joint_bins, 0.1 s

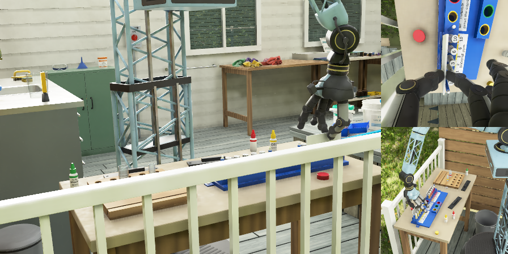R joints 13 75 23 91 -48 32 -122, 689 49 115, -13 0 -99, -94 31 12, 0, tips 0 -11 175, 30 94 177, 0 10 177, -30 105 172. Torso joints 879. Camera 1372 -1140 432, -72 66 -21, 68 73 -5

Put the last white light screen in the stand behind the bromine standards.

128 128 128 128 128 128 128 1 128 128 128 128 128 128 128 128 128 128 128 128 128
